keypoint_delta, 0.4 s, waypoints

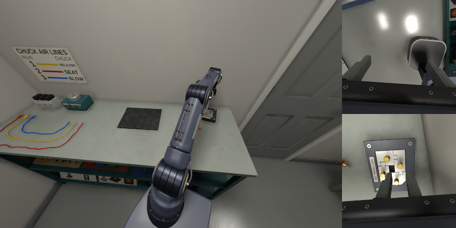R 267 544 676, 0 100 0, 30 0 96, 26. L -519 404 -308, 0 100 0, 40 0 91, 110. Base. Head -66 45. Camera 658, 0 71 71, 100 0 0

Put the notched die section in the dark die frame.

R486466474500500500500500500 L500500500499500500499500500 B500500500 E501500
